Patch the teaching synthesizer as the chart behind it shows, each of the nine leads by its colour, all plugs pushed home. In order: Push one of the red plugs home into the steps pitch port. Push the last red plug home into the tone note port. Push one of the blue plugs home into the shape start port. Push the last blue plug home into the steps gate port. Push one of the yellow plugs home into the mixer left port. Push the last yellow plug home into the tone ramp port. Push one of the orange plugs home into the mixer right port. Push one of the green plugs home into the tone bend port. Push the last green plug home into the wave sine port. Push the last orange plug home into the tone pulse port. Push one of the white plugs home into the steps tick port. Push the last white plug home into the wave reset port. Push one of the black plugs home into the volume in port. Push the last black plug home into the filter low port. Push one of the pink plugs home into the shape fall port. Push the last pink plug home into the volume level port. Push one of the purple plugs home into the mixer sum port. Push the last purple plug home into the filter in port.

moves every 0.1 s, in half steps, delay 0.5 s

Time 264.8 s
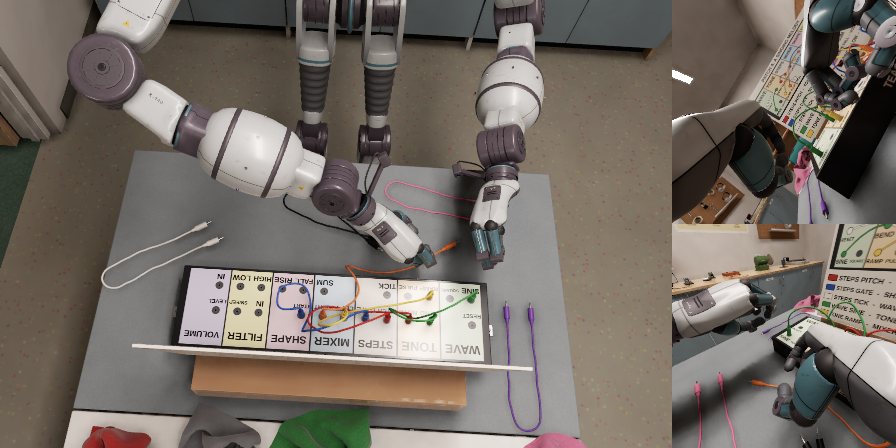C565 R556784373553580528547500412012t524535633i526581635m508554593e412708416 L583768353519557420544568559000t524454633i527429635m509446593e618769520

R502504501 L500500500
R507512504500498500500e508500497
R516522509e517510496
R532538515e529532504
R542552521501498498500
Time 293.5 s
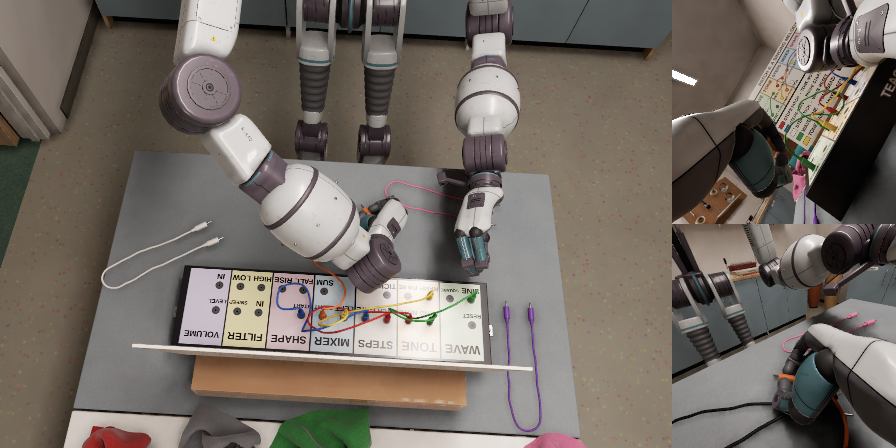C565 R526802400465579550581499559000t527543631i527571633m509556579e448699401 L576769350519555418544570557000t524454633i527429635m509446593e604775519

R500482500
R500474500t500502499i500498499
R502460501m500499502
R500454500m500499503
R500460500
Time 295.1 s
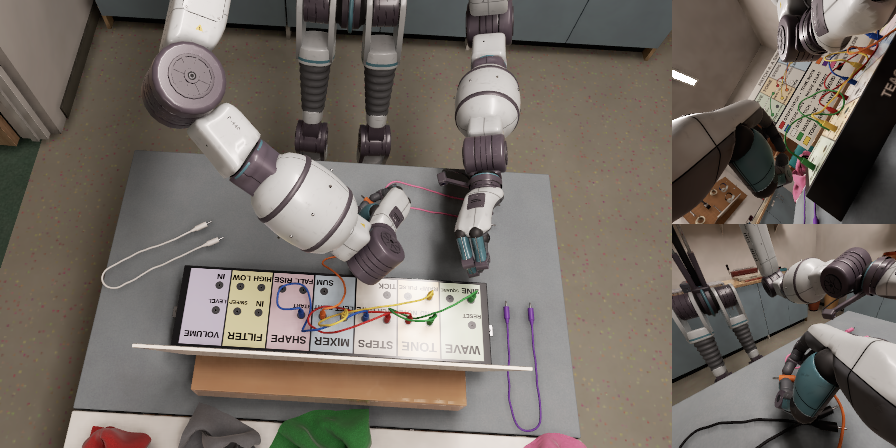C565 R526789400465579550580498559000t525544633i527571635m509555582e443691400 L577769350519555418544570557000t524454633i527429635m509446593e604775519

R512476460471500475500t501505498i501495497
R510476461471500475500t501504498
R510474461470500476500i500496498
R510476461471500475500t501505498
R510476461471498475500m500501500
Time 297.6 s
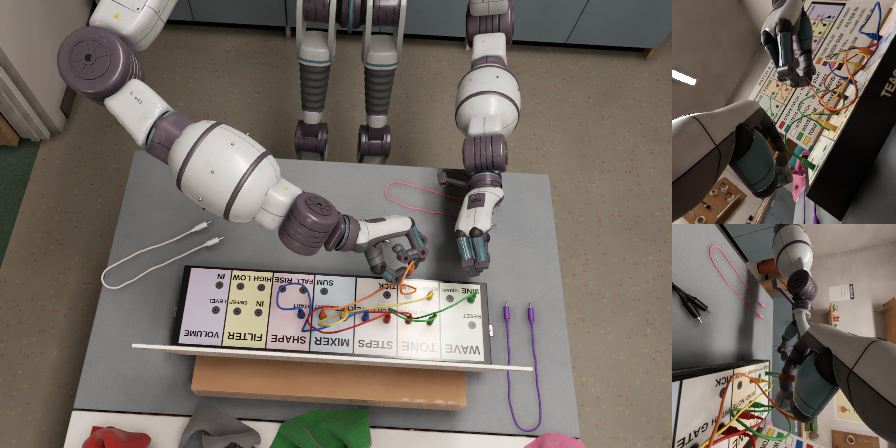C565 R545762347556562445574491566000t524545633i528570635m509556579e405707420 L576769350519555419544570557000t524454633i527429635m509446593e604775519

R502536501
R500516500
hold
R500500500
hold
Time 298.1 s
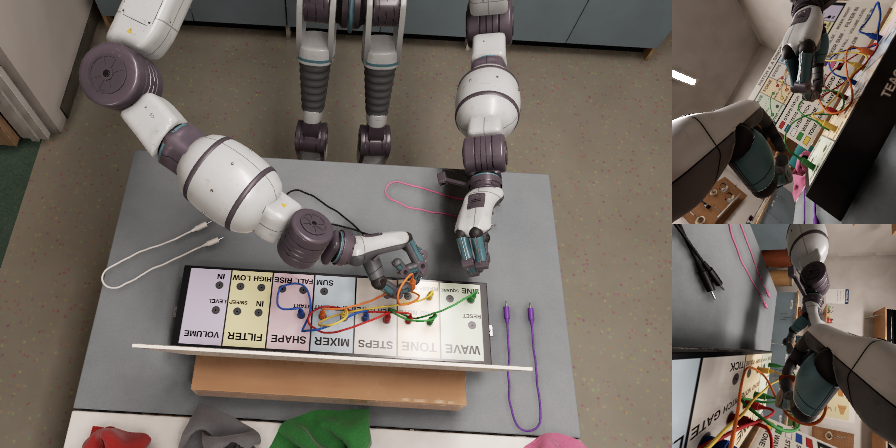C565 R546772343560553440574491567000t524545633i527570635m509556579e409720425 L577769350519555419544569557000t524454633i527429635m509446593e604775519

hold
R500500500503500500500
R498502499506500502500
R498504499512500505500
R500506497517500507500
R500508497519500509500
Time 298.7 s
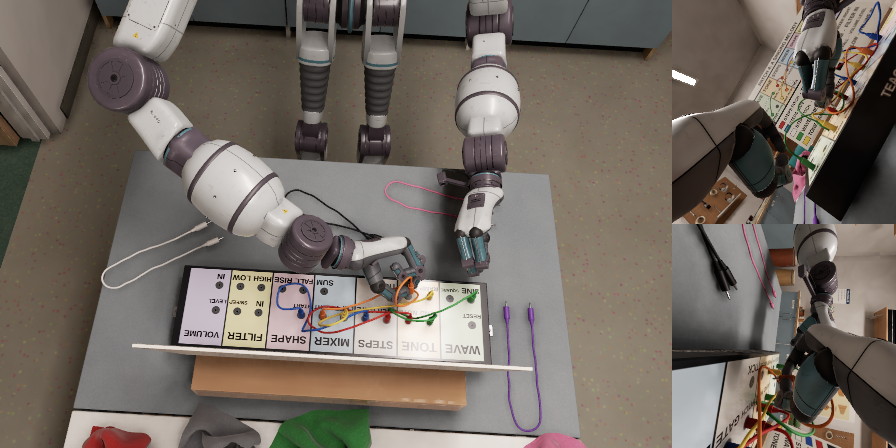C565 R546776344560553440574491566000t524545633i527570635m509556578e410721425 L576769350519555419544570557000t524454633i527429635m509446593e604775519

R501506498517500507500
R500510500512500505500
R500512500506500502500
hold
hold
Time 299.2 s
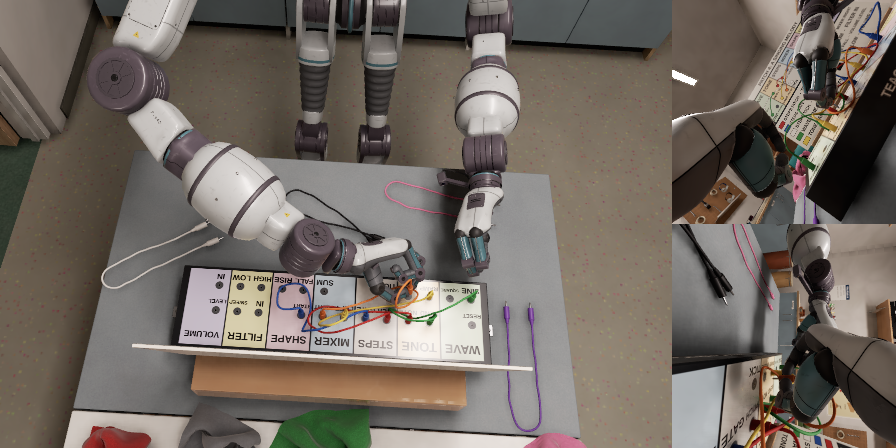C565 R546777343558562446575487565000t524545633i527570635m509556578e412717421 L576769350520555419544570557000t524454633i527429635m509446593e604775519

hold
hold
R500508500
R500512497
R501514498
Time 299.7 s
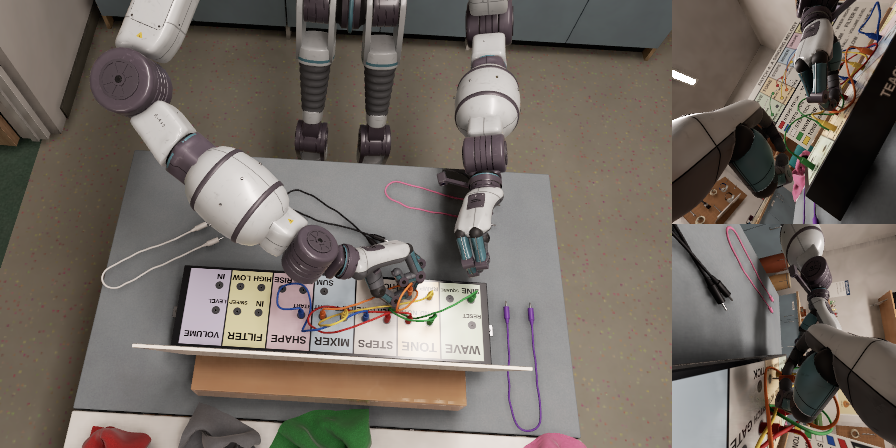C565 R546779344556566450575485564000t524545633i527570635m509556578e413716420 L576769350519555419544570557000t524454633i527429635m509446593e604775519

R501510498
R500508500
Rt501506498i501495498m500500501
Ri501494497
Rt501507497i501493497
Rt501510496i501491496
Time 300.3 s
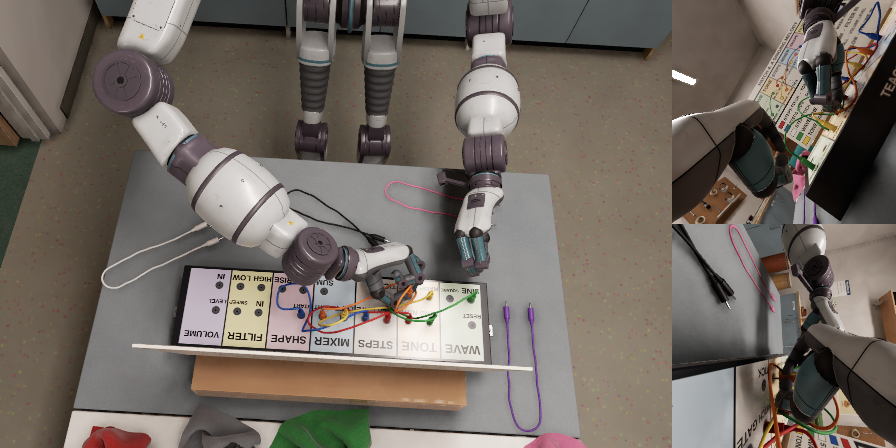C565 R546781343556566450575485564000t524545633i527570635m509556578e414717420 L577769350519555419544570557000t524454633i527429635m509446593e604775519

Rt502513494i502487493
R498504499
R500508497t503514494
R500512497
hold
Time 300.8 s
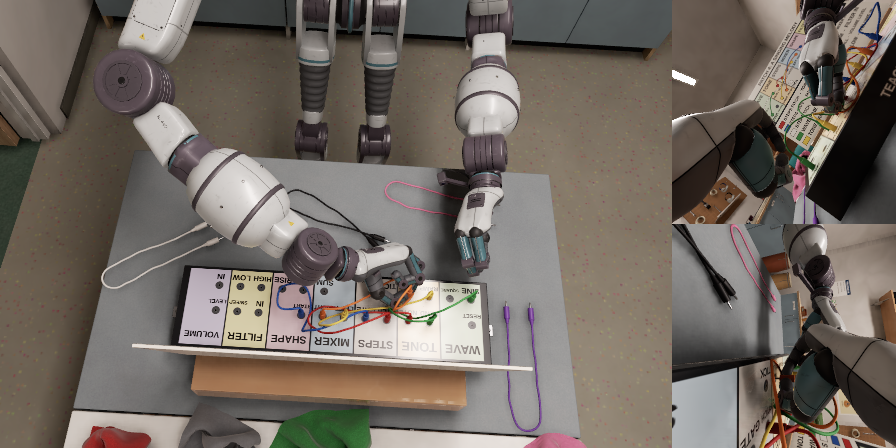C565 R546782343556566450575485564000t524545633i527570635m509556579e414717420 L576769350519555419544570557000t524454633i527429635m509446593e604775519

hold
hold
R498508499
R498512499
R500514497
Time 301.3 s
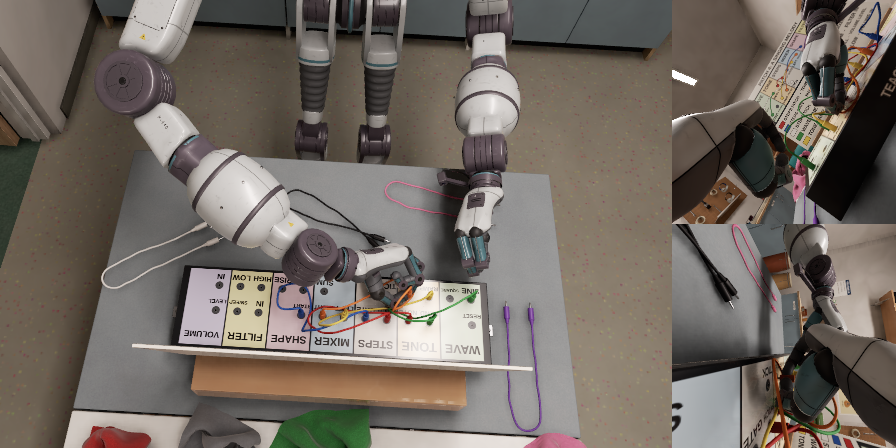C565 R546783343556566450575485564000t524546633i527571635m509556579e415718421 L577769350519555419544570557000t524454633i527429635m509446593e604775519

hold
hold
hold
R498508499t503511494i503487493m500499501
R500504500t502505497i501494496m500499506
R501496498t501497500i500502499m500500507
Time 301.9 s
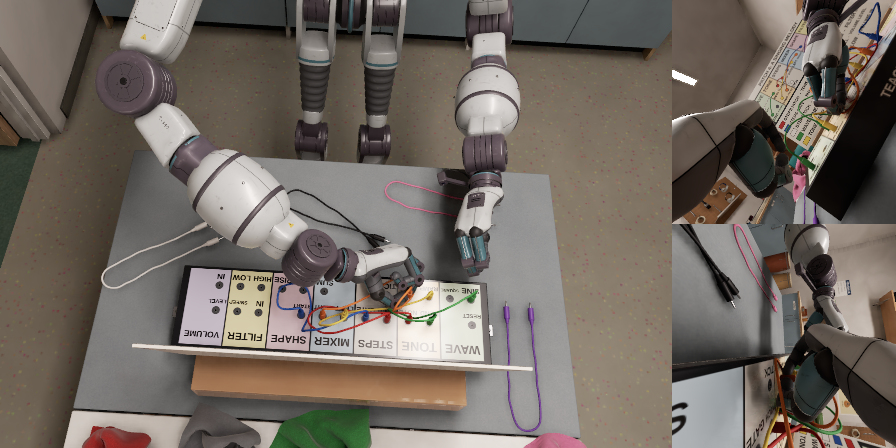C565 R546783343556566450575485564000t523546633i527571636m509556579e415718421 L576769350519555419544570557000t524454633i527429635m509446593e604775519

R503486497t501495501i499505500m500499510
R505474497t501495501i499505501m500499509
R505470497t500496500i499504500
R503484500t500498500i500501500m500500503
Rm500501502
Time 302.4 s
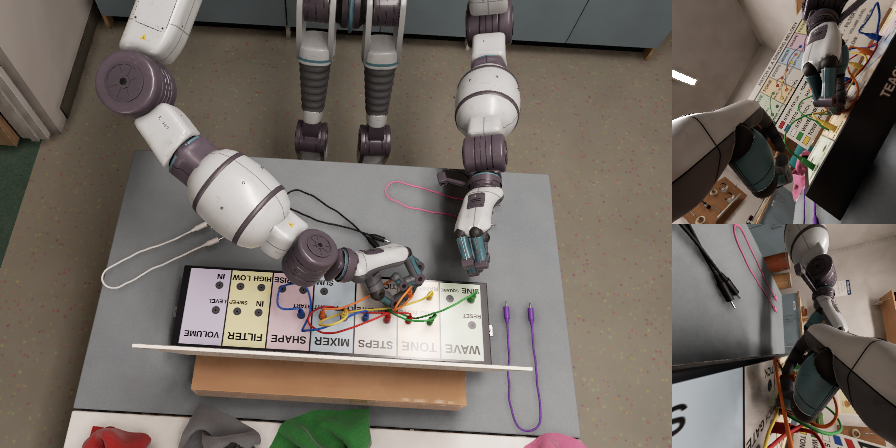C565 R546783343556566450575485564000t524545633i527571635m509555584e414718420 L577769350519555419544570557000t524454633i527429635m509446593e604775519

R500502500t500501500
Rt500501500m499500501
hold
hold
Rt500503500i500497500m500500499
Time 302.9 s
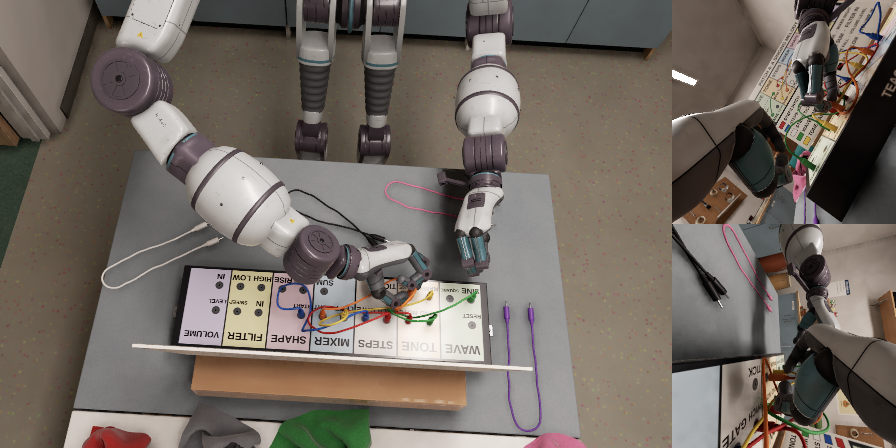C565 R546778343556566450575485564005t524540633i526577635m509554593e414715419 L577769350519555418544570557000t524454633i527429635m509446593e604775519

R503502500t500505500i501495500
Ri501495500
Rt500503500i501495500
R500502500t500498500i500495500
R498504499t500502498i500496498
R498512496t500504498i500496498m500500498
R498520496m500500497
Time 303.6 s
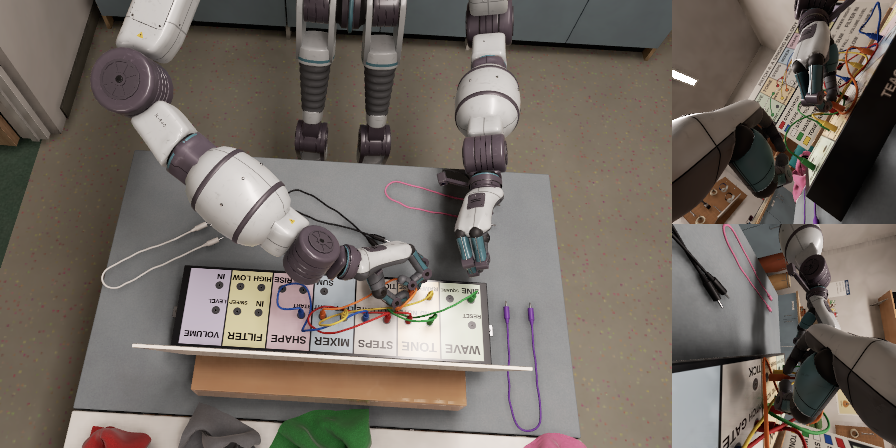C565 R547778343556566450575485564000t524543633i527574636m508554593e414715419 L576769350519555418544570557000t524454633i527429635m509446593e604775519

R497524497
R497530497
R498528496t503504499i501495498m500500499
Ri501494497m500500498
hold
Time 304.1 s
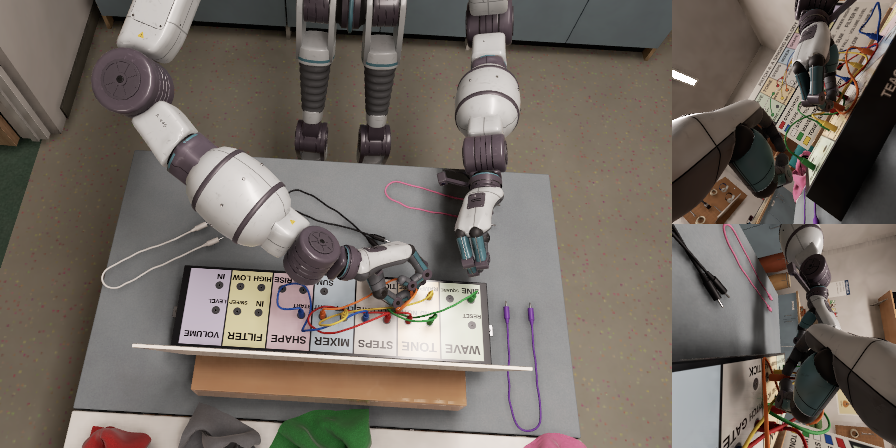C565 R547779342556566450575485564000t523545632i527570635m508554591e415716419 L577769350519555418544570557000t524454633i527429635m509446593e604774519

Rt501505498i501493497
Rt501506498m500500499
R498504496t501505499i501494498
R500502497t501500500i500499499m500500502
R501498498t501496501i499503500m500500503
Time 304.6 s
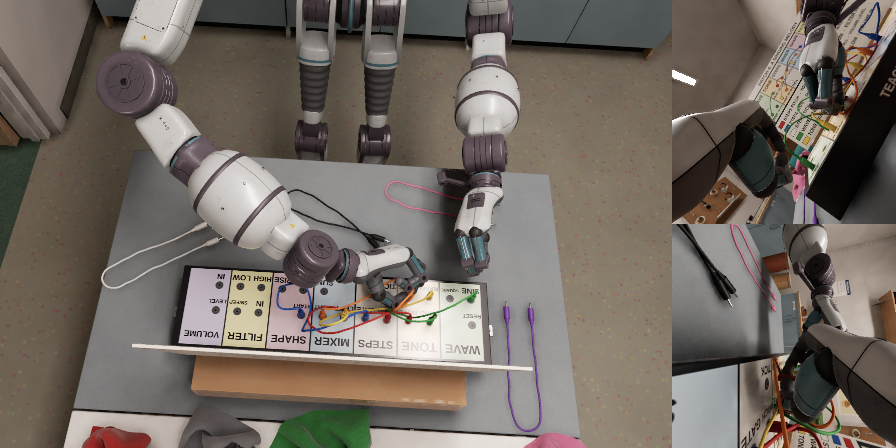C565 R546782343556566450575485564000t523545632i527571635m508554589e415718420 L576769350519555418544570557000t524454633i527429635m509446593e604775519

R501492498t501495501i499504500
R501484498t501495501i500504500m500500503
R503478500i500503500m500500504
R504482501t500499500i500501500
R502492501502500501500m500501503
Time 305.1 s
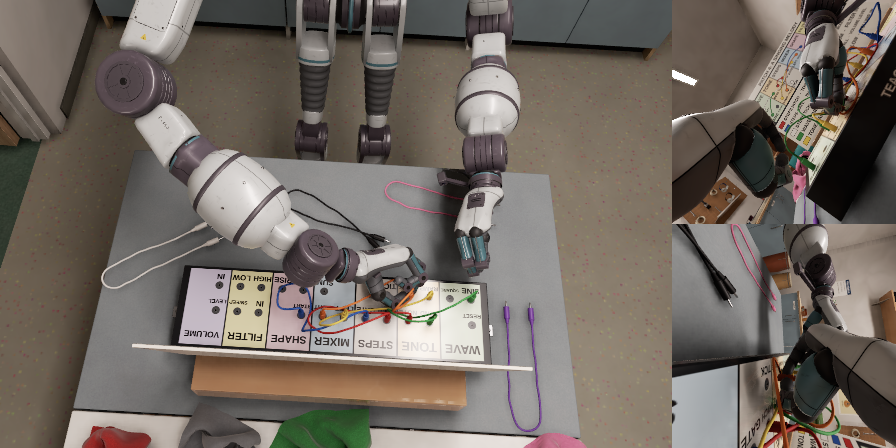C565 R546782343556566450575485564000t523545632i527572635m508554589e415718420 L576769350519555418544570557000t524454633i527429635m509446593e604775519

hold
hold
Rm501500500
Rt500504500i500496500m500500499
R501500498t500505500i500495500
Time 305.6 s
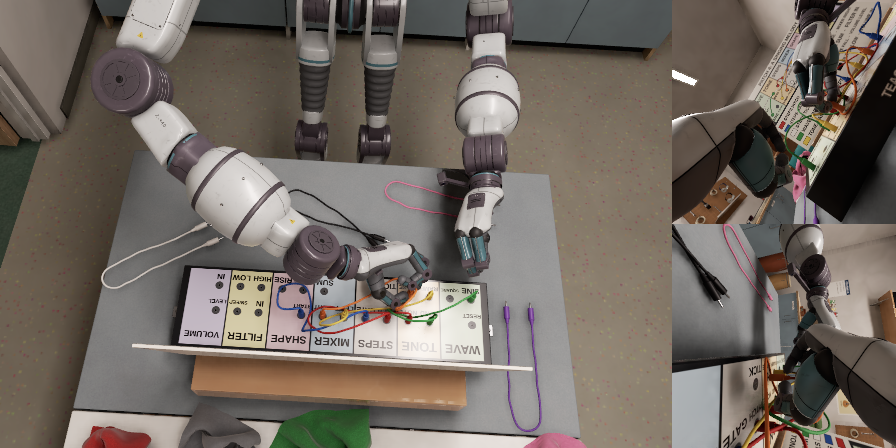C565 R547778343556566450575485564005t524540633i527577635m508554594e414715419 L576769350519555418544570557000t524454633i527429635m509446593e604775519

Ri501495500m500500499
R501502498t500503500i501495500
Rt500503500i501495500
R500506500t500499500i500499500
R498512499t501503498i501496497m500500498
R500520497t501504498i501495497m500500497
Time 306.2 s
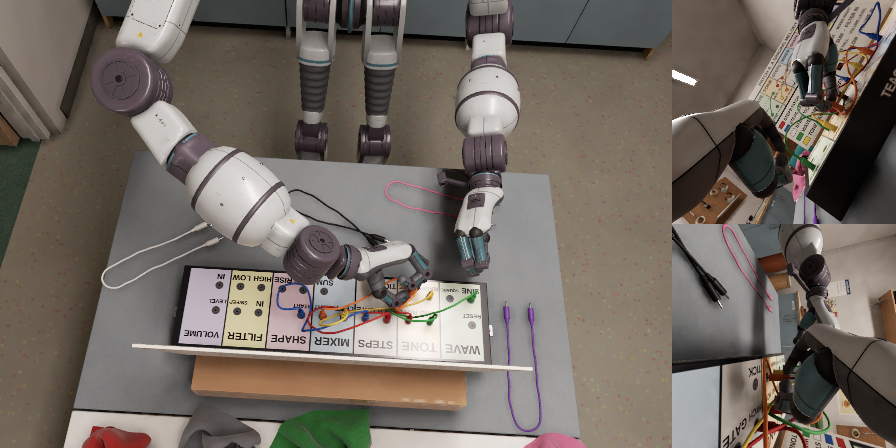C565 R546778343556567450575485564000t524544633i527573636m508555594e414715419 L576769350519555419544570557000t524454633i527429635m509446593e604775519

R500526497
R498530499m500500498
R498530499
Ri501494498m500500498
Rt502505499i501494498
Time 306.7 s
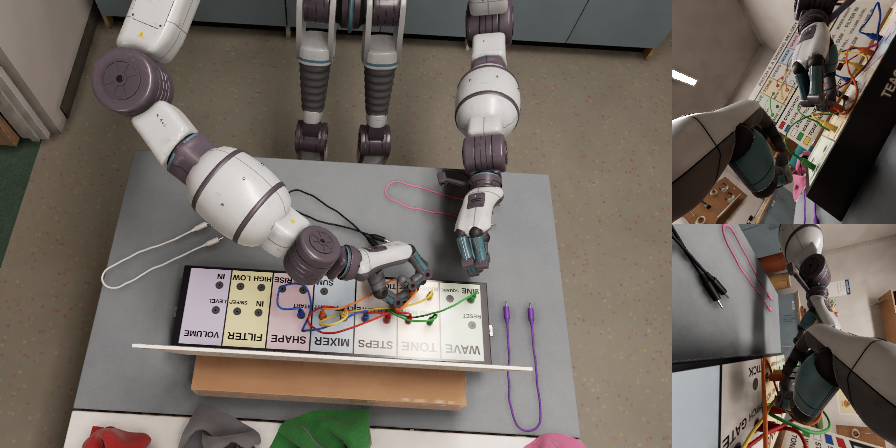C565 R546778342556566450575485564000t524545633i528570635m509555592e415715419 L576769350519555418544570557000t524454633i527429635m509446593e604774519

hold
Rt502506498i501493497
R500504497t501503499i500496498m500500501
R501502498t501499500i499501500m500500503
R501498498t501496500i499505500m500500505
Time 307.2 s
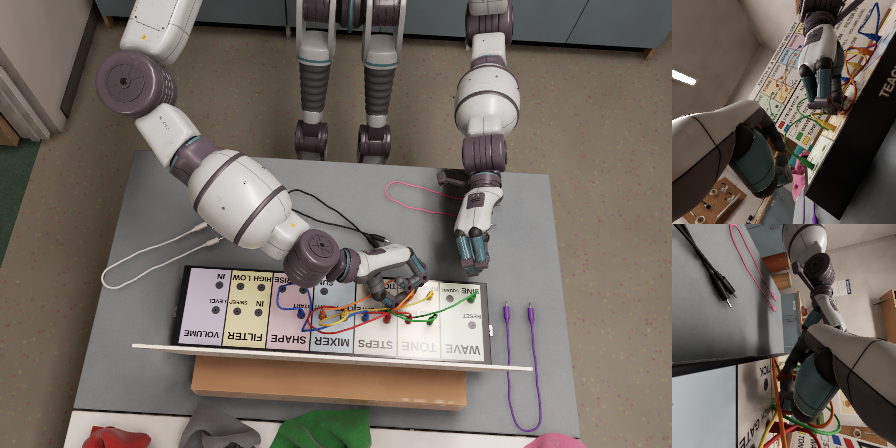C565 R546782343556567450575485564000t523545632i528570635m509555589e415717420 L576769350519555418544570557000t524454633i527429635m509446593e604775519

R503492500t501495500i499505500m500500503
R504486501t500496501i499504500m499500503
R504484501
R503490500502500501500
Rt500501500
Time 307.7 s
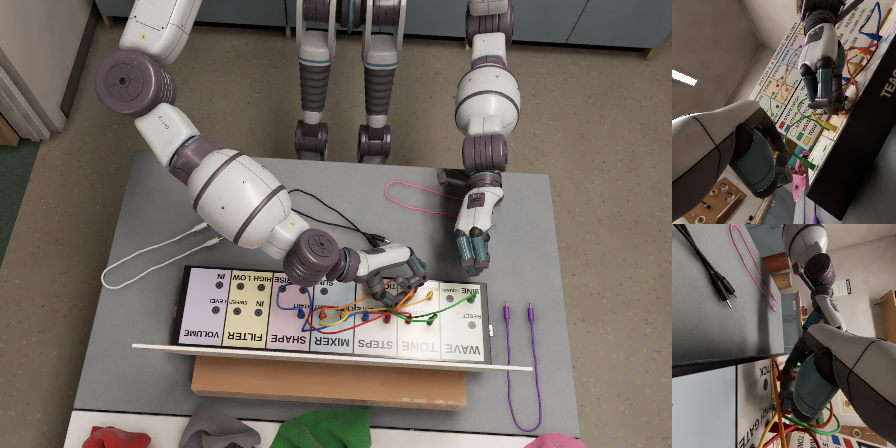C565 R546782343556567450575485564000t523544633i527572635m509555590e415717420 L576769350519555419544570557000t524454633i527429635m509446593e604775519

Rt500501500i500499500
R500500500
hold
hold
hold
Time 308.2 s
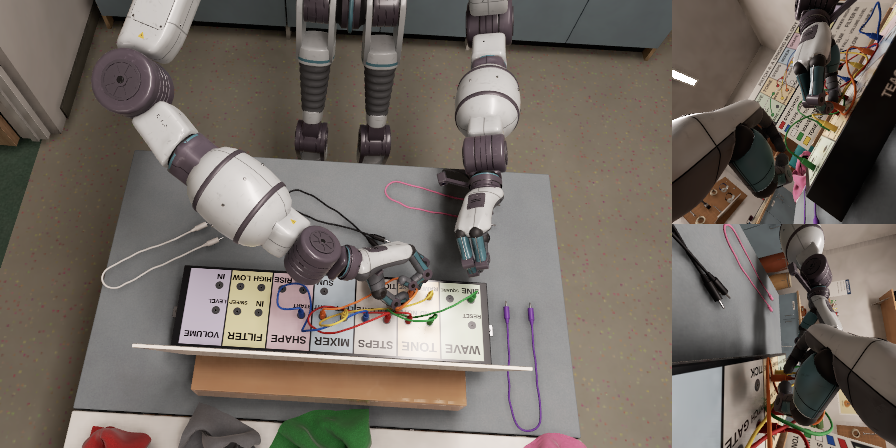C565 R547779343555567450575485564005t524540633i526577635m508554593e414715419 L576769350519555418544570557000t524454633i527429635m509446593e604775519

Rm501500500
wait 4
Rt500503500i500497500
Rt500505500i500495500m499500500
Ri501495500
Rt500499500i501495500
Rt500502499i500497499m500500499
Rt502511494i502490494m500500497
Rt503520490i504483490m500499496
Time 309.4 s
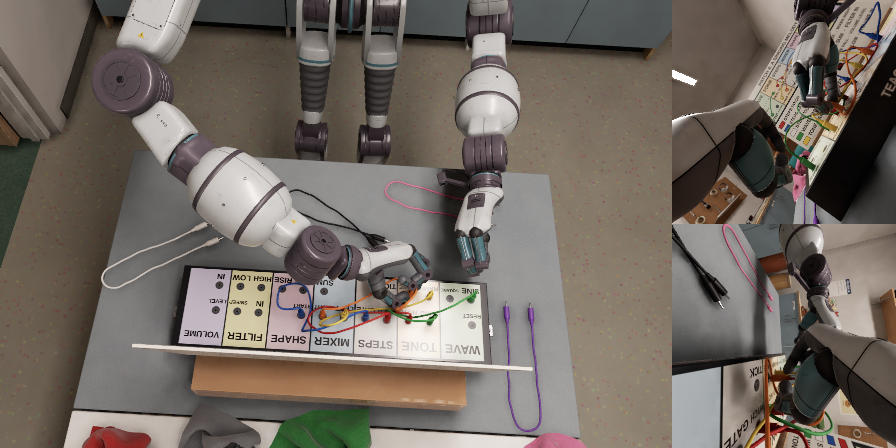C565 R547779343555567451575485564003t524541633i527575635m509554593e414715419 L576769350519555419544570557000t524454633i527429635m509446593e604775519

Rm500500496
Rt503519490i504484491m500500496
Rt503520489i504483490m500500496
Rt503521488i504482489m500500496
R503504500m500500496
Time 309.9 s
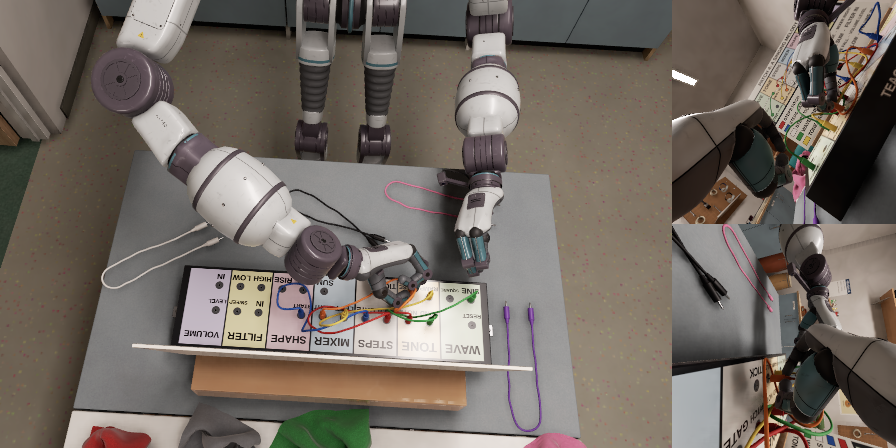C565 R547779343555567451575485564000t524544633i527570635m508554591e414715419 L577769350519555419544570557000t524454633i527429635m509446593e604775519

R501506498
R500512497t504522487i504481488m501500496
R498520496
R498526496
R498530496m500501498
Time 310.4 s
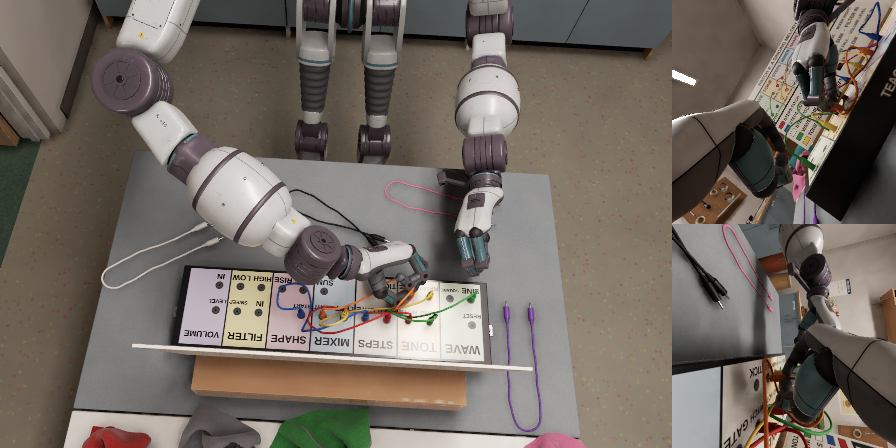C565 R547779343555567451575485564000t524545634i527569635m508554585e414715419 L576769350519555419544570557000t524454633i527429635m509446593e604775519

hold
hold
hold
hold
R498514499t506520490i504481489
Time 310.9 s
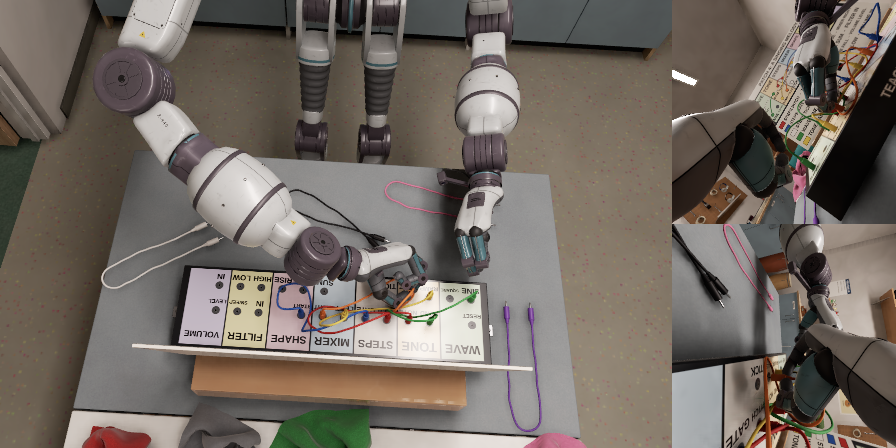C565 R547779342555567450575485564000t523545633i527570635m509554580e415715419 L576769351519555418544570557000t524454633i527429635m509446593e604774519

R500506500t504512494i502489494m500500505
R500500500t503501499i500500499m500500507
R500496500498500499500t503495501i499506501m500497510
R500494500490502494500t503495501i499506501m499499509
R502494501482502487500t502495501i499506501m499500507
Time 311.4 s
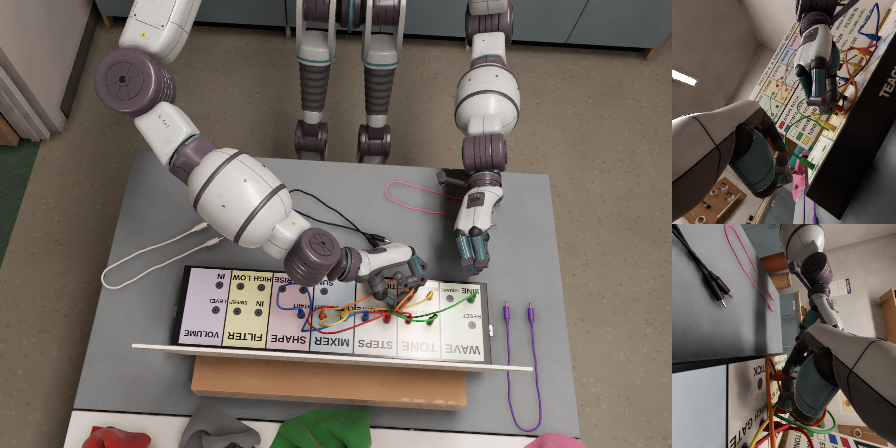C565 R546780342555567451575485564000t521546632i527570635m509555579e415716419 L576769351519555419544570557000t524454633i527429635m509446593e604775519

R500496506479504484500t501498500i500502500
R499494504481504486500t499500500m500501503
R500498503488502489500t499501500i500499500m500501501
hold
R502504501i500499500m500500499
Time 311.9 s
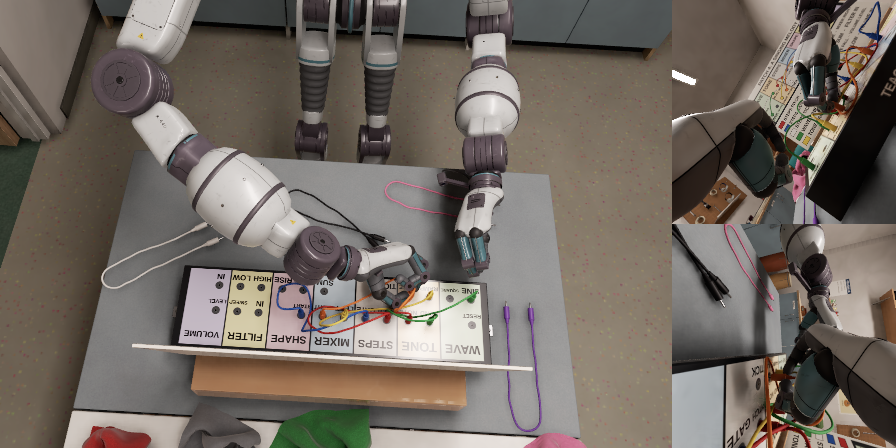C565 R547779342557563447576486564003t524541633i526576635m509553591e413718422 L577769350519555418544570557000t524454633i527429635m509446593e604775519

hold
hold
Rt500503500i500497500
Rt500505500i500495500
hold
